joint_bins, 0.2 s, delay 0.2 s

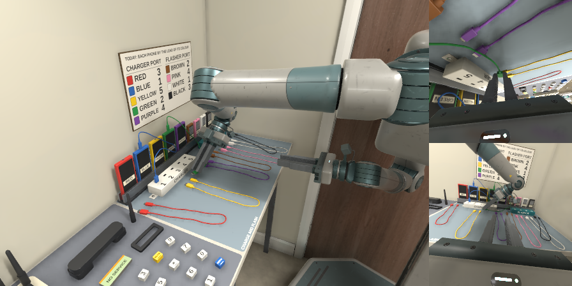R joints -4 5 -78 123 -73 -67 -123, 372 133 113, 96 28 -10, 28 -96 1, 26. L joints 87 22 -119 83 -107 99 -23, 638 314 39, -3 68 -73, -100 -4 0, 15. Torso joints 727. Base. Camera 7 814 569, 64 -61 -46, -69 -72 -1

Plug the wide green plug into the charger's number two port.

128 128 128 128 128 128 128 51 139 139 139 130 142 132 128 0 128 128 128 128
